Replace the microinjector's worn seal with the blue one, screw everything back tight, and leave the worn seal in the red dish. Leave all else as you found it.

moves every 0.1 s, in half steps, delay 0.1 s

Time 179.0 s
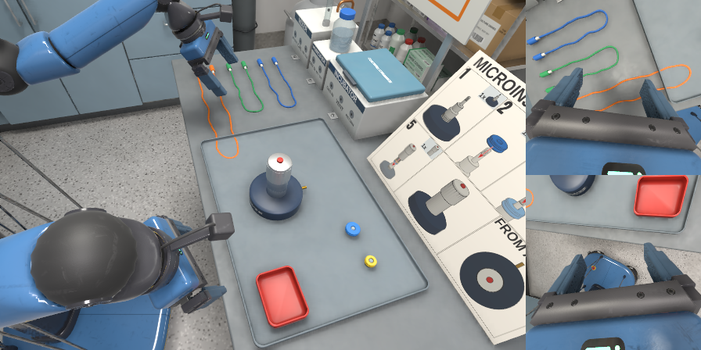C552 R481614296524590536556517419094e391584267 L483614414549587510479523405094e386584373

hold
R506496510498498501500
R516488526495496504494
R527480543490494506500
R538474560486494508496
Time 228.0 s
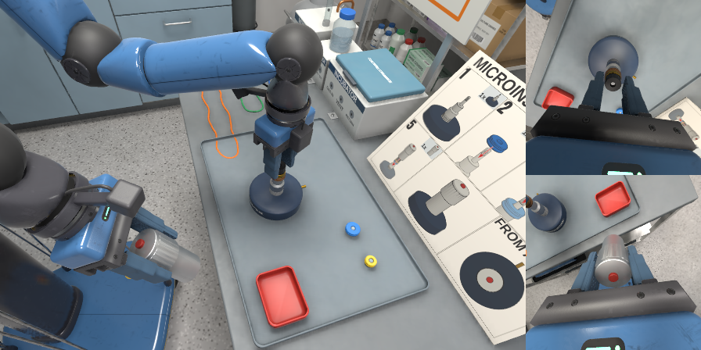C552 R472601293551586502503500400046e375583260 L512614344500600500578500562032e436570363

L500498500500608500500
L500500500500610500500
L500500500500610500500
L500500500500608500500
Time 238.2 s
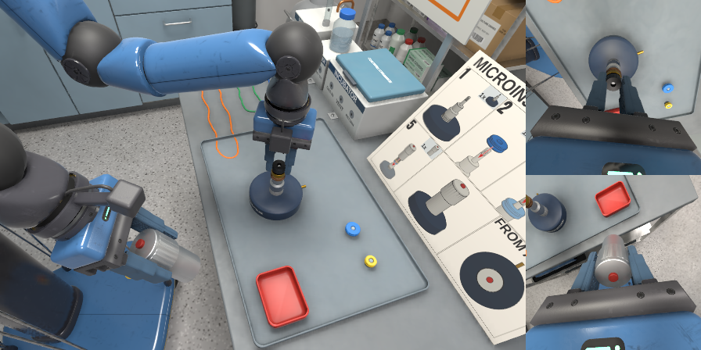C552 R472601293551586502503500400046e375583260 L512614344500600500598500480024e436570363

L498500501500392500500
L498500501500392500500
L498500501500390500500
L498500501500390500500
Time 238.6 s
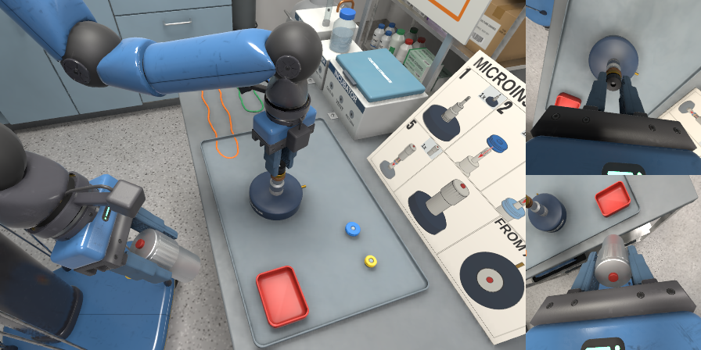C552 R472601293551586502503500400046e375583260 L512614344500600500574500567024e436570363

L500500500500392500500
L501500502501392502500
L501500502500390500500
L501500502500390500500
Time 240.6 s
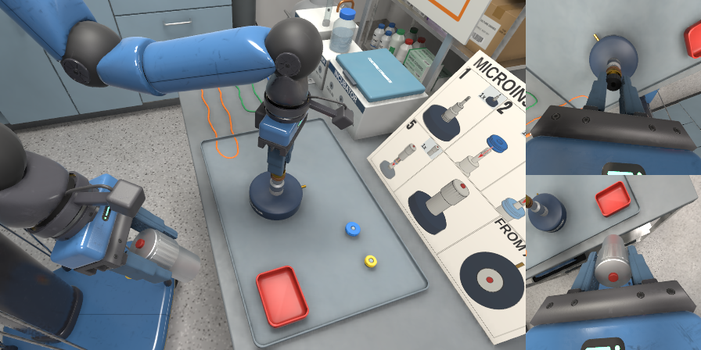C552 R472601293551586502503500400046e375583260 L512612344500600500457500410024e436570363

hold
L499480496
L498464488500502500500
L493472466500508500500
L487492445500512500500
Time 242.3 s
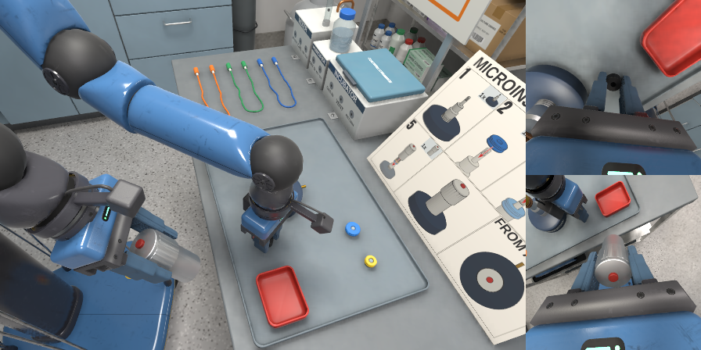C552 R472601293551586502503500400046e375583260 L507638318500600500440500420024e436568352

L499500503500500500513
hold
hold
hold
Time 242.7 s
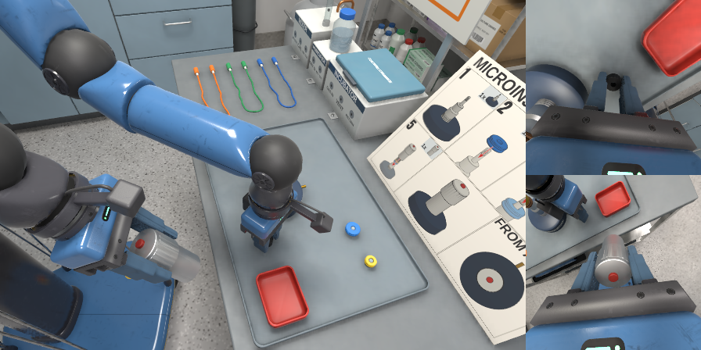C552 R472601293551586502503500400046e375583260 L507638318500600500440500420024e436568352

hold
hold
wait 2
L500474500
L501446504497500497500
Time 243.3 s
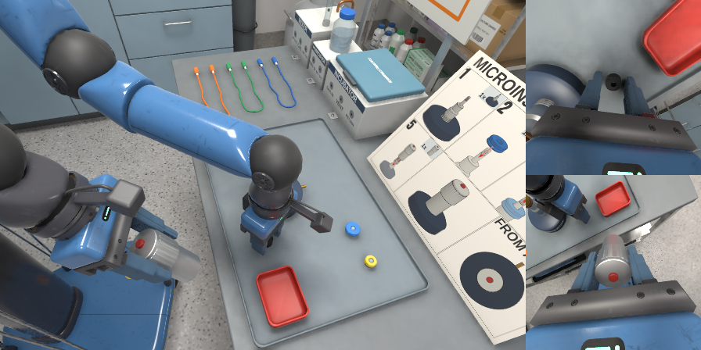C552 R472601293551586502503500400046e375583260 L507638318500600500440500420037e436568352

L503426514493498492500
L505414524491496486500
L508408531487496483500
L508414533486496480503
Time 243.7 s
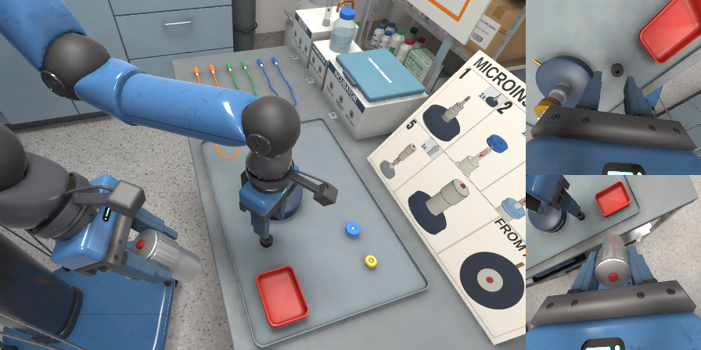C552 R472601293551586502503500400046e375583260 L508626320505600497441500420037e431571356

L511432539484494476500
L512454543482494475505
L513472546481494473500
L513484546483494472500
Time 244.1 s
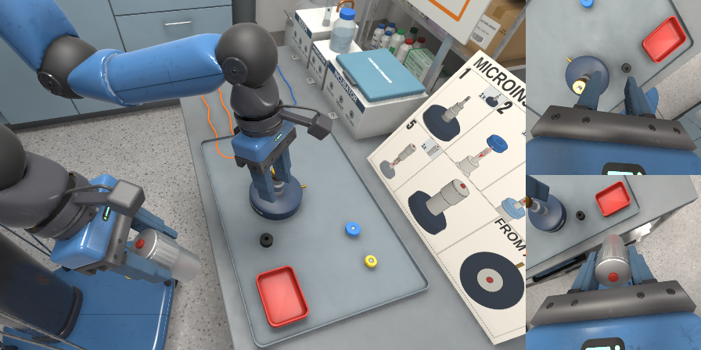C552 R472601293551586502503500400046e375583260 L511608329524596484444500417042e424576363

L512492547483494472500
L511496545483494472500
L508504538487494477500
L506512526492496484500
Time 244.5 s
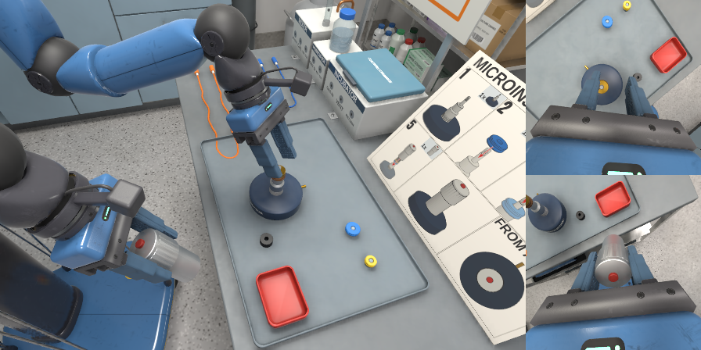C552 R472601293551586502503500400046e375583260 L513606339544585473448500415042e413581370

L502510512496498491500
L501504504
hold
hold
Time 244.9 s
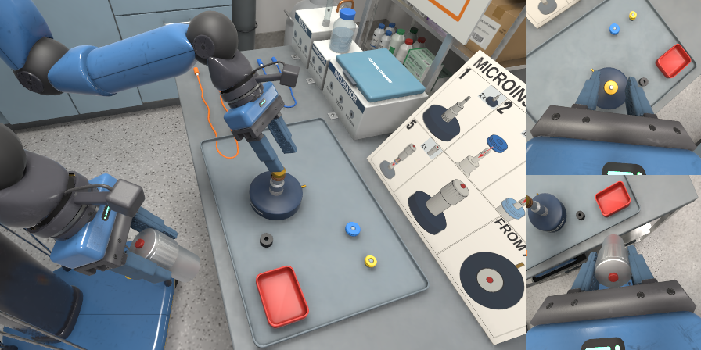C552 R472601293551586502503500400046e375583260 L514607343551581471450500414042e408582372

L500516500
L500530500
L497534499498500501500
L497528499
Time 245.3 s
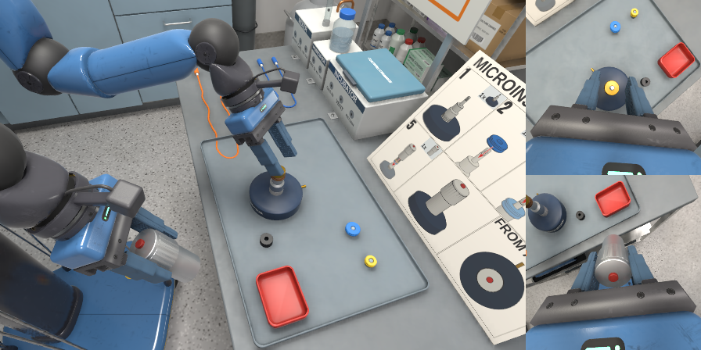C552 R472601293551586502503500400046e375583260 L514610343551581471450501414042e407582372

L498516501
hold
L500500500
L500500500500500500460
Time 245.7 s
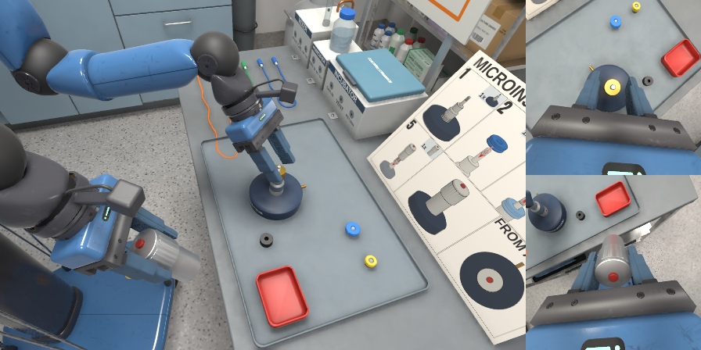C552 R472601293551586502503500400046e375583260 L514615343551581470450500414042e406583372

L500500500500500500460
L500500500500500500460
hold
L500498500500500500467
hold
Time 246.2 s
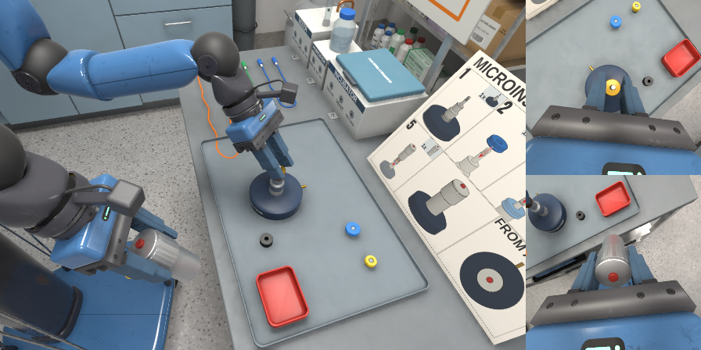C552 R472601293551586502503500400046e375583260 L514615343551581470450500414026e407583372

hold
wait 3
L498476501
L500456500
L507456497
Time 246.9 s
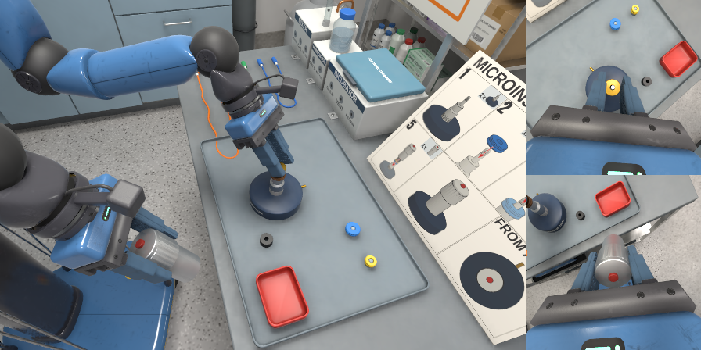C552 R472601293551586502503500400046e375583260 L514612343551580470450500414025e407583372

L521466492
L544480485
L562500478
L570520475500502500500
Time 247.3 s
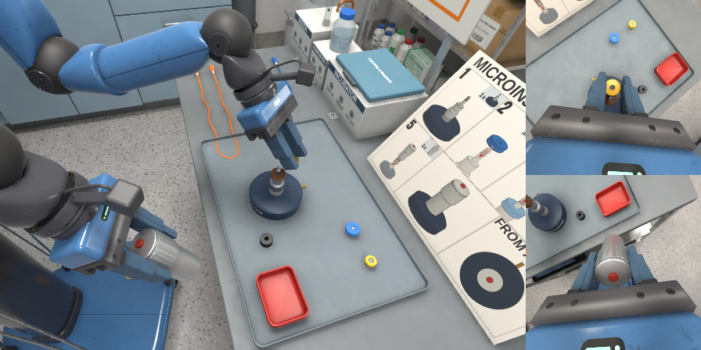C552 R472601293551586502503500400046e375583260 L521606340551581470450500414025e414581371

L566540477
L553562482
L537578486
L528588489
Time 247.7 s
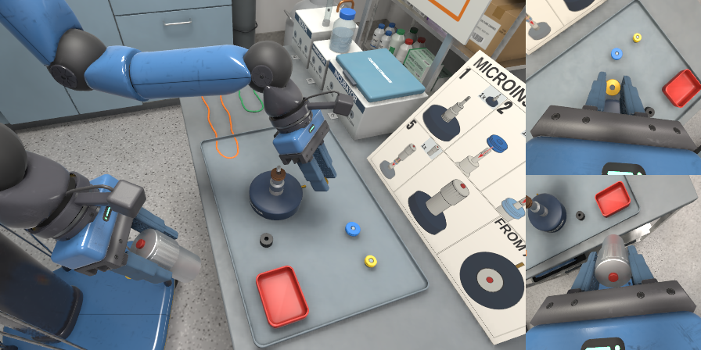C552 R472601293551586502503500400046e375583260 L535617335550581470449499414025e426576368

L523588493
L514576497
L504556499
L500530500
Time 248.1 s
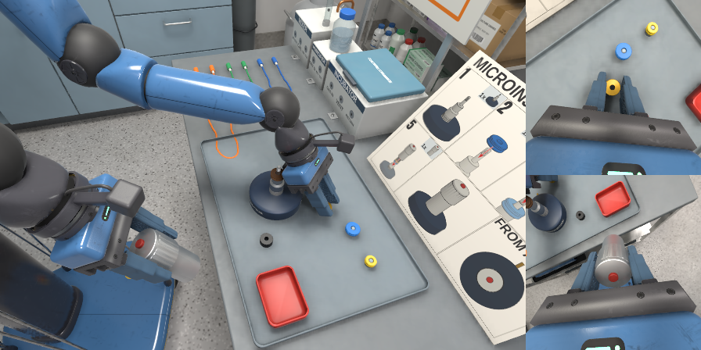C552 R472601293551586502503500400046e375583260 L540634334550581469449499414025e432573367

L494518500501500497500
hold
hold
L498498501500500500500
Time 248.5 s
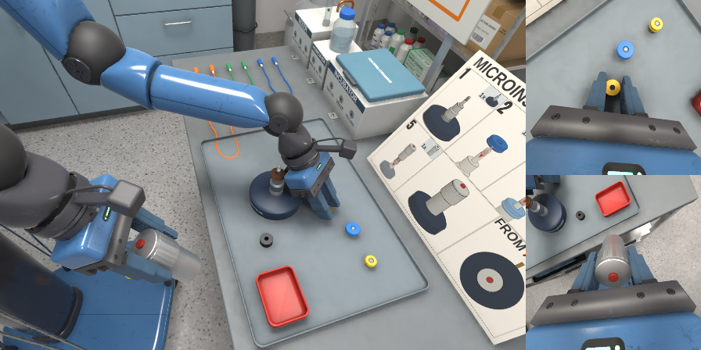C552 R472601293551586502503500400046e375583260 L540636334549582470448500415025e434572366

hold
hold
hold
L498500501
L498498501500500500500
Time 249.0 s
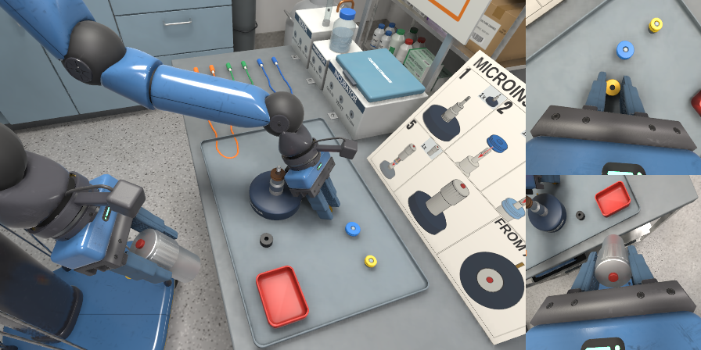C552 R472601293551586502503500400046e375583260 L540636334549582470448500415025e434572366

hold
hold
hold
L500500500500500500513
hold
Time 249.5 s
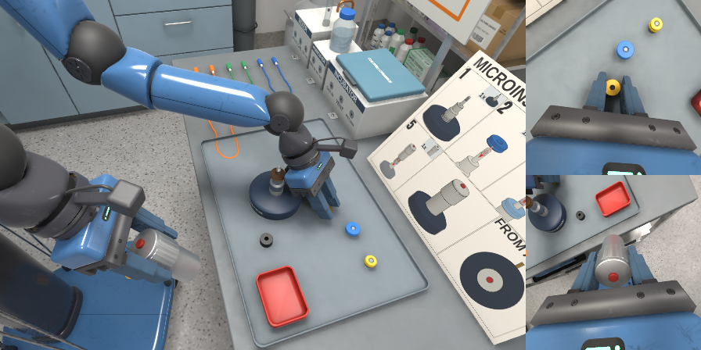C552 R472601293551586502503500400046e375583260 L540636334548582470448500415025e434572366

hold
hold
hold
hold
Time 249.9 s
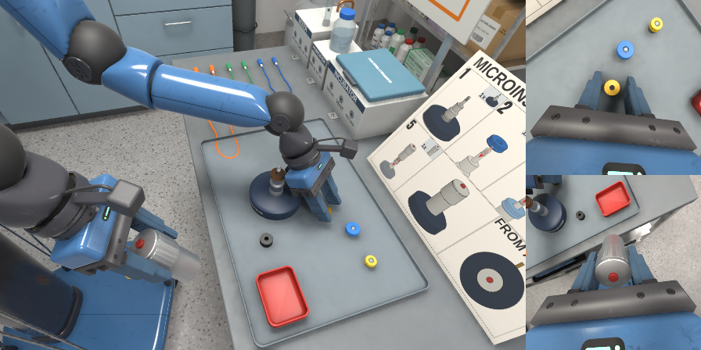C552 R472601293551586502503500400046e375583260 L540636334548582470448499415038e435571366

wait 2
L494478500498498494500
L488454502
L482430505
L477412507
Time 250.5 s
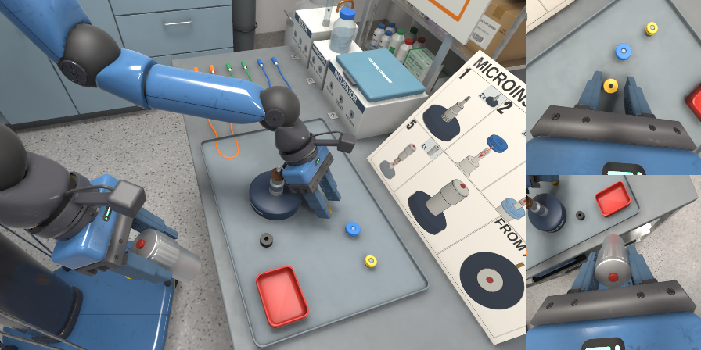C552 R472601293551586502503500400046e375583260 L539631334551581470449500414038e431574367

L469410510
L465414514500500500503
L451432519501498502500
L438456522501498502505
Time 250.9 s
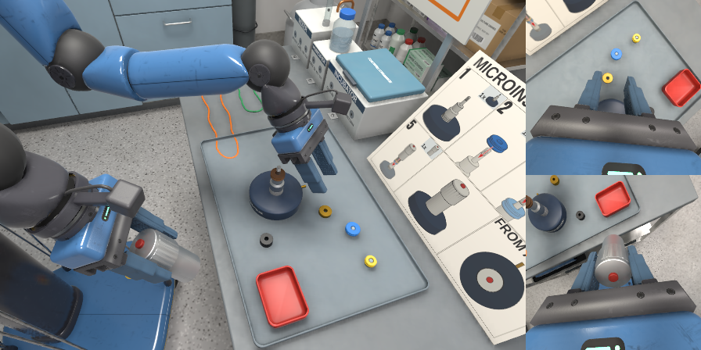C552 R472601293551586502503500400046e375583260 L532611336551580470449500414038e425577368

L431478522
L433494521
L451508517
L470516511
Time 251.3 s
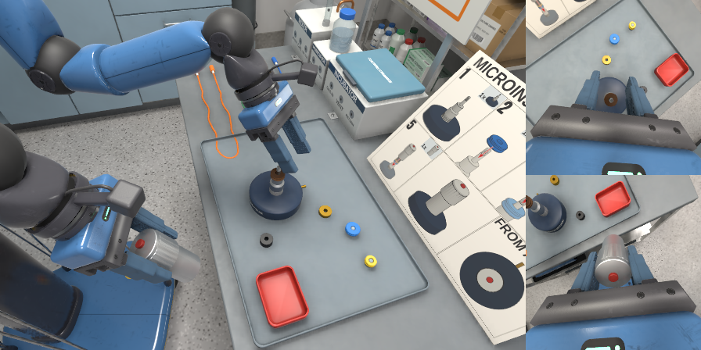C552 R472601293551586502503500400046e375583260 L518605341551581470450500414043e413581371

L487512505
hold
hold
hold
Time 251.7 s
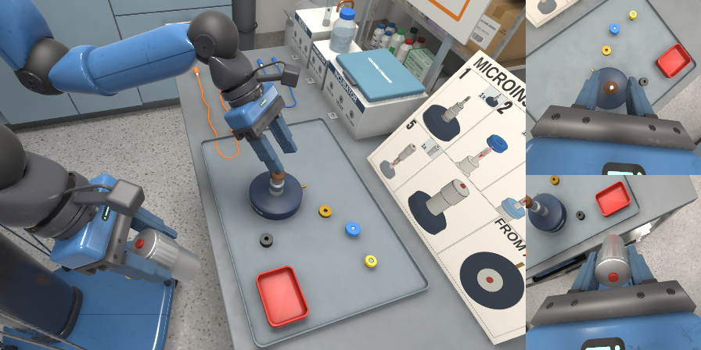C552 R472601293551586502503500400046e375583260 L514608343551581470449500414043e408582372

L499520498
L499540498
L498544501
L498538501
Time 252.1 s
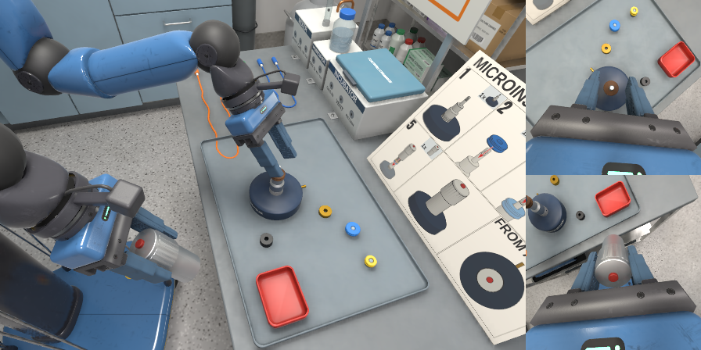C552 R472601293551586502503500400046e375583260 L514612342551581470449500414043e408582372

L498524501
hold
hold
L500498500500498500460
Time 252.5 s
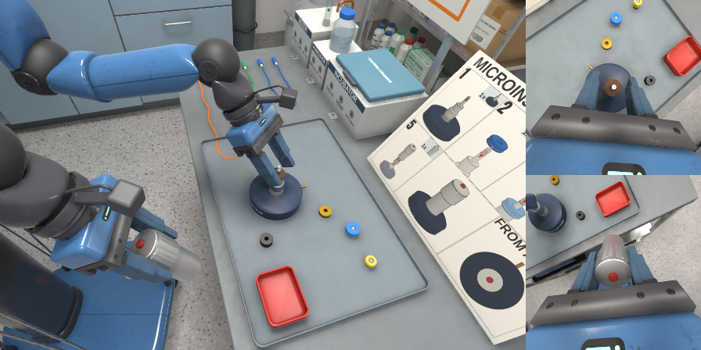C552 R472601293551586502503500400046e375583260 L514618343551581470449500414043e406583372

L500498500500498500460
L500500500500500500460
L500500500
L500498500500500500468
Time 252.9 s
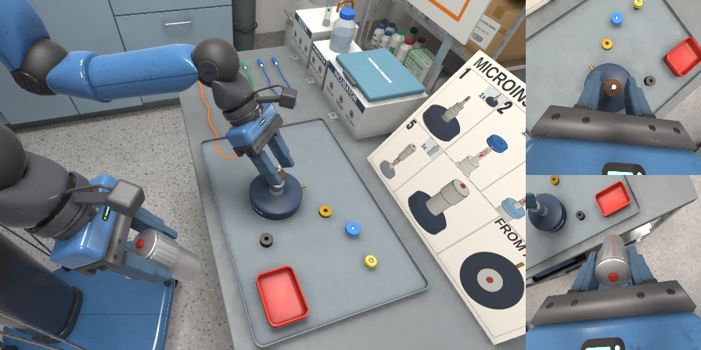C552 R472601293551586502503500400046e375583260 L514618343551581471450500413032e406583372

hold
hold
hold
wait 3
L498476501
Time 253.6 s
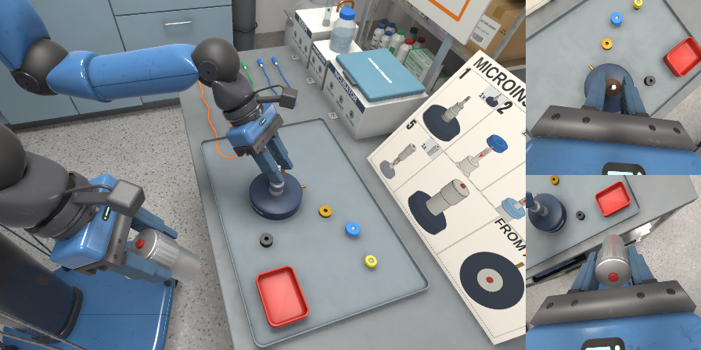C552 R472601293551586502503500400046e375583260 L514617342551581471450500413027e406583372

L500454500
L500448496500502500500
L499454485
L501470463500506500500
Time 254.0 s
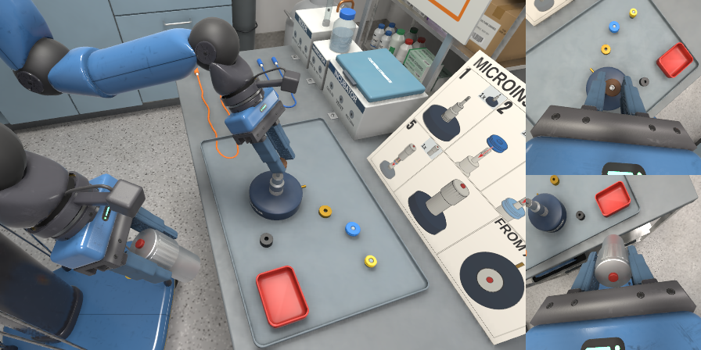C552 R472601293551586502503500400046e375583260 L514608342551581470449500414027e408582372

L501490440500512500500
L500506416500516500500
L500516399500520500500
L501528397500520500500
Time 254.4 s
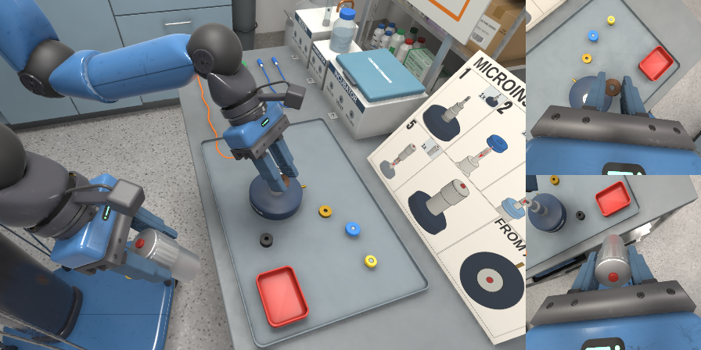C552 R472601293551586502503500400046e375583260 L514607327548581466441500419027e412581369

L500538399498520501500
L499544402498518501500
L498546406499518498500
L499546415499516498500
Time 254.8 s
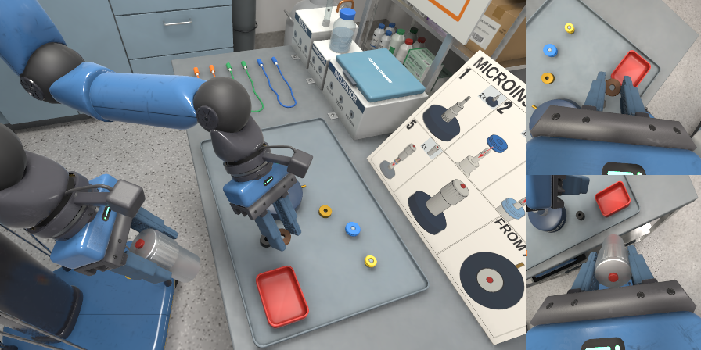C552 R472601293551586502503500400046e375583260 L514616304542581459430500428027e417579362

L500544427500514500500
L499540453500510500500
L498538479
L498524494
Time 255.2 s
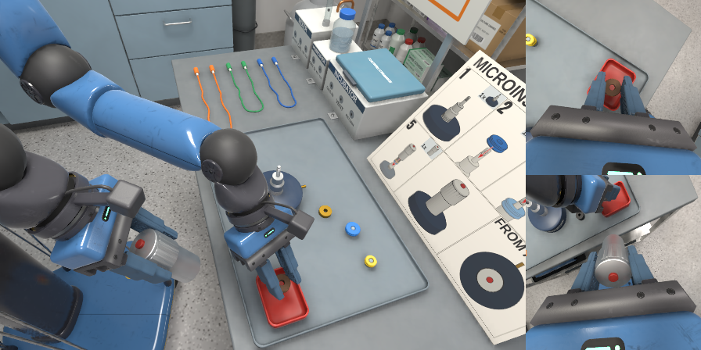C552 R472601293551586502503500400046e375583260 L514625291538581456424500435027e422576356

hold
hold
hold
L502518499
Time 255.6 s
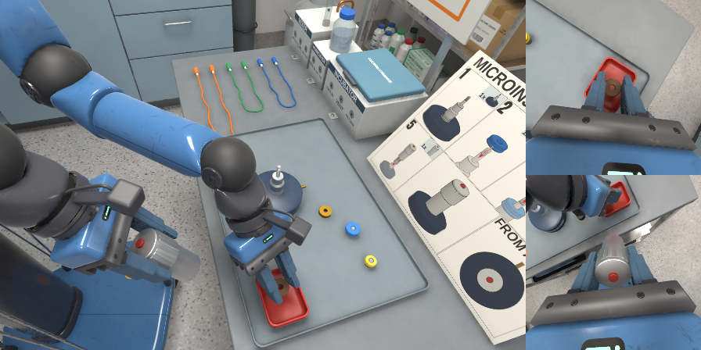C552 R472601293551586502503500400046e375583260 L514628290538581456424500435027e422576356

L502534499
L502536499
L501530502
L499518503
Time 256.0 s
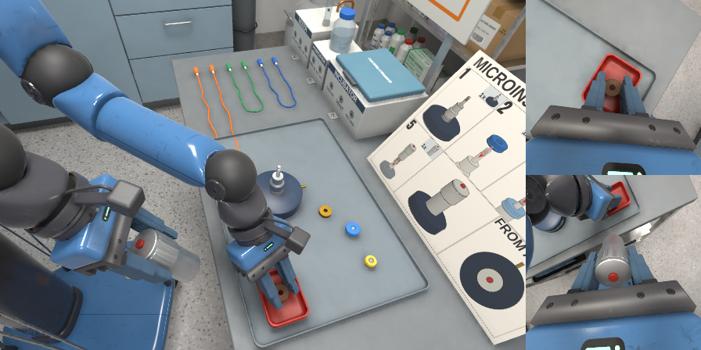C552 R472601293551586502503500400046e375583260 L515634290538581456424500435027e423575355

L498506501
hold
hold
L500498500500502500510
L500498500500502500509
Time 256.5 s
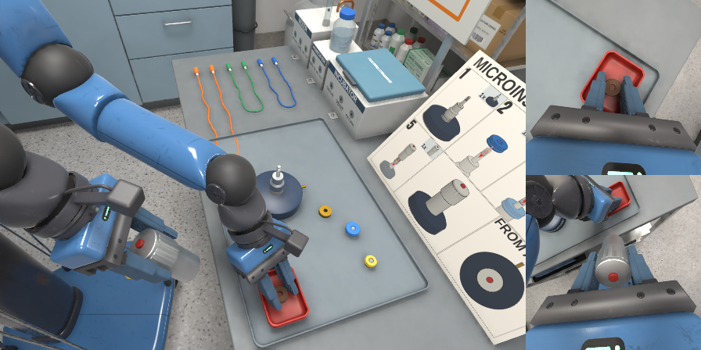C552 R472601293551586502503500400046e375583260 L514636290538581456424500435027e423575355

hold
hold
hold
hold
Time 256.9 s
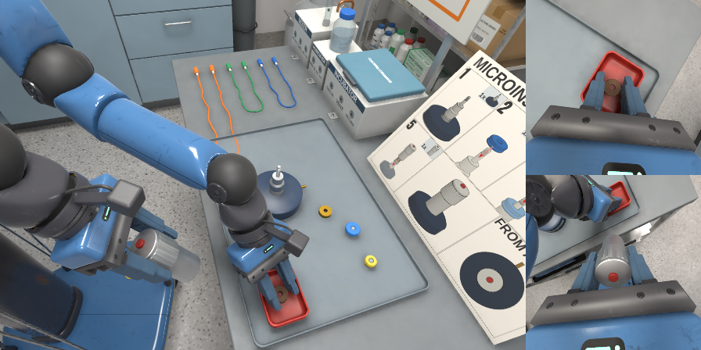C552 R472601293551586502503500400046e375583260 L514636290538581455423500436036e423575355

hold
hold
L500474500
L501450502
L507452508500498500500
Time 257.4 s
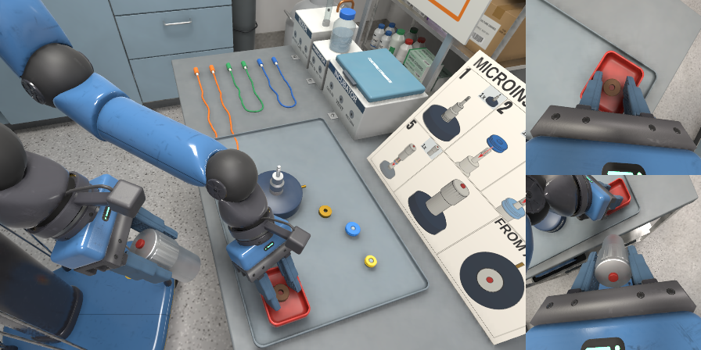C552 R472601293551586502503500400046e375583260 L515632290538581455424500436036e423575355

L520464518500494500503
L541482536497490499500
L561498554497488499504
L574504566500484500500
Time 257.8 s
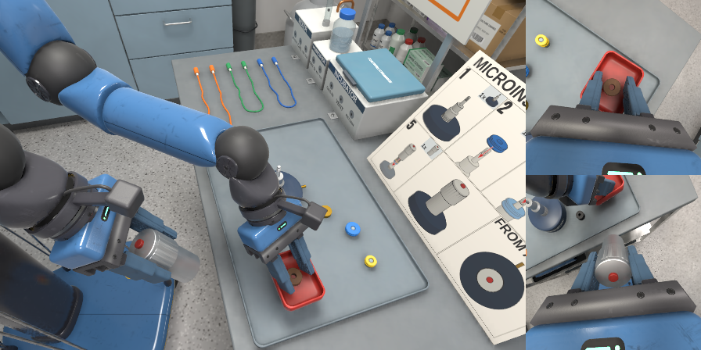C552 R472601293551586502503500400046e375583260 L521626296540581457427500432036e425575357

L580504570499482498505
L581506572499482498500
L578504571499482498504
L570502565499484498500
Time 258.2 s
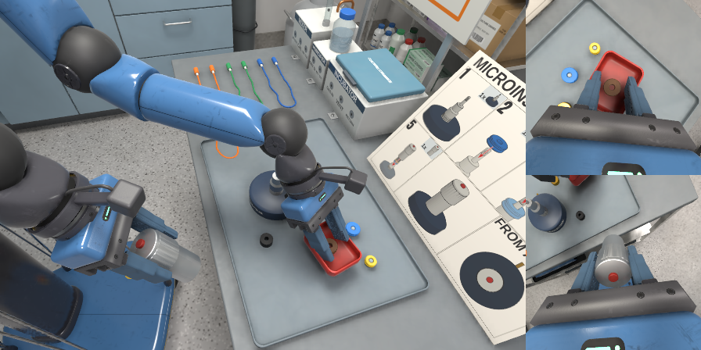C552 R472601293551586502503500400046e375583260 L539628312546580462437500422041e435570359

L560502556499486498500
L543500539499490498500
L526500522502494499500
L511500511502496499500
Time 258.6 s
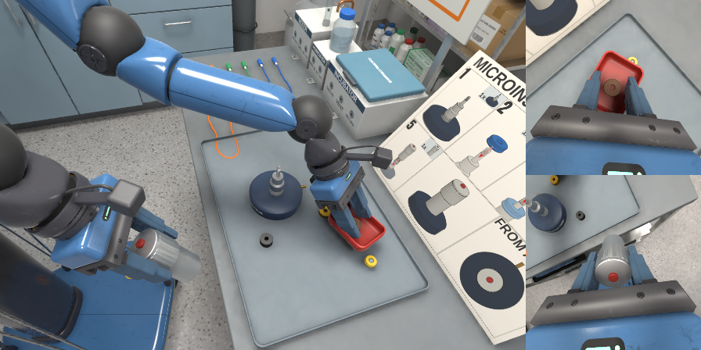C552 R472601293551586502503500400046e375583260 L551628322550579466444499417041e445563361

hold
hold
hold
hold
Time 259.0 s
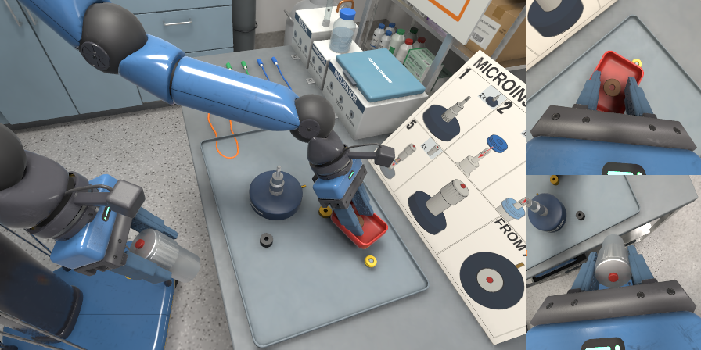C552 R472601293551586502503500400046e375583260 L552628323551579467445500416041e447562361

hold
L484498485500504500500
L464498467500508500500
L446500454500512500500
L436498445501514502500
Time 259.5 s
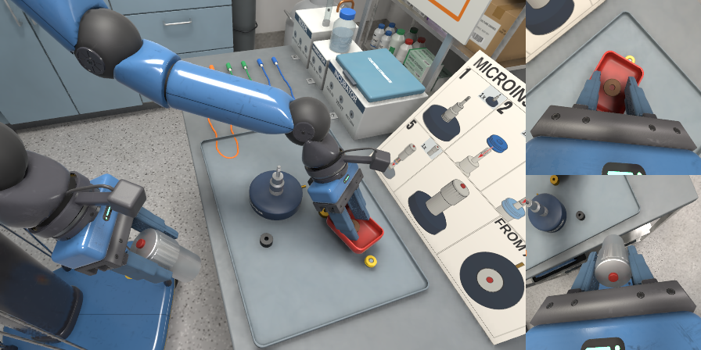C552 R472601293551586502503500400046e375583260 L548628319550580465443500418041e443565360

L432498440501514502500
L432498440501516502500
L432498440501516502500
L434498440500514500500
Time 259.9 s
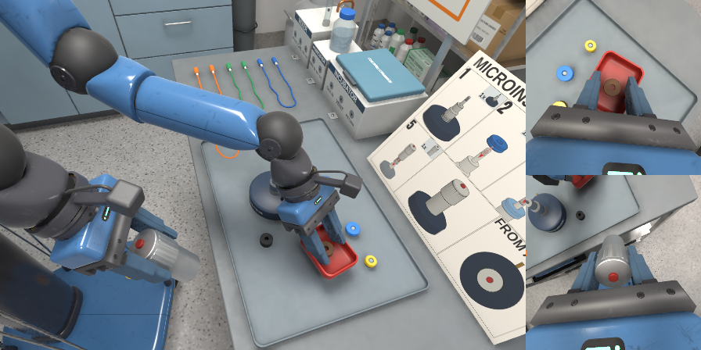C552 R472601293551586502503500400046e375583260 L535628308545580461435500424041e433571358

L432500440500514500500
L436502445501514502500
L452516458501512502500
L468530474500508500500
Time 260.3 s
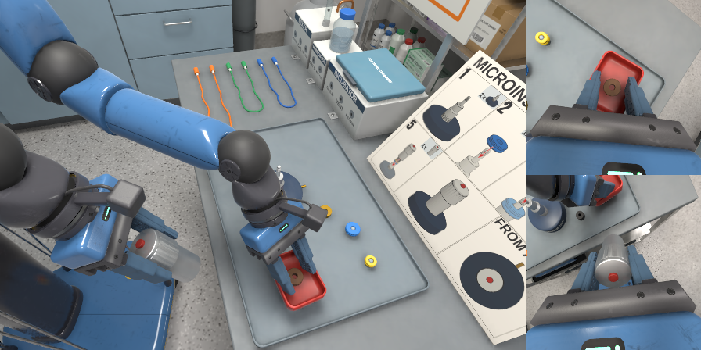C552 R472601293551586502503500400046e375583260 L519628294540581457426500433041e425575356

L484536487
L497530497
L500516500
hold
